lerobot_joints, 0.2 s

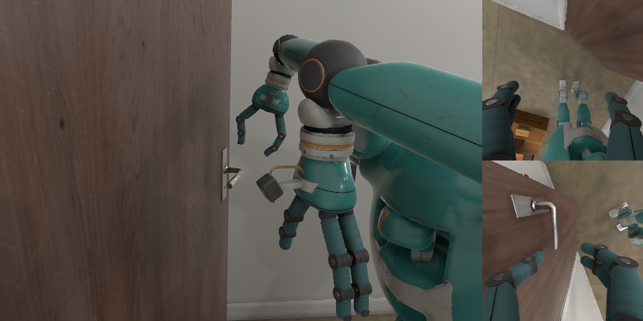R joints 153 -12 85 136 60 94 -62, 312 -343 1118, 28 -10 -96, -77 57 -28, 55, tips 0 -37 145, 12 36 147, -12 35 147. L joints 123 62 -65 105 -67 103 -15, 440 122 1078, 0 0 -100, 0 -100 0, 126, tips 0 75 145, 12 -74 147, -12 -74 147. Torso joints 415. Camera 679 453 1330, -37 -89 -28, -93 38 2
{"right_j1.pos": 153.3, "right_j2.pos": -12.0, "right_j3.pos": 84.5, "right_j4.pos": 136.3, "right_j5.pos": 60.3, "right_j6.pos": 93.6, "right_j7.pos": -61.8, "right_grip.pos": 44, "right_thumb_x.pos": 0.0, "right_thumb_y.pos": -36.8, "right_thumb_z.pos": 145.4, "right_index_x.pos": 11.5, "right_index_y.pos": 35.6, "right_index_z.pos": 146.7, "right_middle_x.pos": -11.5, "right_middle_y.pos": 35.3, "right_middle_z.pos": 146.9, "left_j1.pos": 122.7, "left_j2.pos": 62.3, "left_j3.pos": -65.3, "left_j4.pos": 105.1, "left_j5.pos": -67.2, "left_j6.pos": 103.3, "left_j7.pos": -15.4, "left_grip.pos": 100, "left_thumb_x.pos": 0.0, "left_thumb_y.pos": 75.1, "left_thumb_z.pos": 145.4, "left_index_x.pos": 11.5, "left_index_y.pos": -74.1, "left_index_z.pos": 146.5, "left_middle_x.pos": -11.5, "left_middle_y.pos": -74.1, "left_middle_z.pos": 146.5, "t1.pos": 414.8}

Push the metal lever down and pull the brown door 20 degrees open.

{"right_j1.pos": 152.8, "right_j2.pos": -11.9, "right_j3.pos": 81.8, "right_j4.pos": 135.8, "right_j5.pos": 58.5, "right_j6.pos": 95.8, "right_j7.pos": -62.4, "right_grip.pos": 44, "right_thumb_x.pos": 0.0, "right_thumb_y.pos": -36.5, "right_thumb_z.pos": 145.5, "right_index_x.pos": 11.5, "right_index_y.pos": 36.0, "right_index_z.pos": 146.7, "right_middle_x.pos": -11.5, "right_middle_y.pos": 35.5, "right_middle_z.pos": 147.1, "left_j1.pos": 122.7, "left_j2.pos": 62.3, "left_j3.pos": -65.3, "left_j4.pos": 105.1, "left_j5.pos": -67.2, "left_j6.pos": 103.4, "left_j7.pos": -15.4, "left_grip.pos": 100, "left_thumb_x.pos": 0.0, "left_thumb_y.pos": 75.2, "left_thumb_z.pos": 145.4, "left_index_x.pos": 11.5, "left_index_y.pos": -74.1, "left_index_z.pos": 146.5, "left_middle_x.pos": -11.5, "left_middle_y.pos": -74.1, "left_middle_z.pos": 146.5, "t1.pos": 414.4}
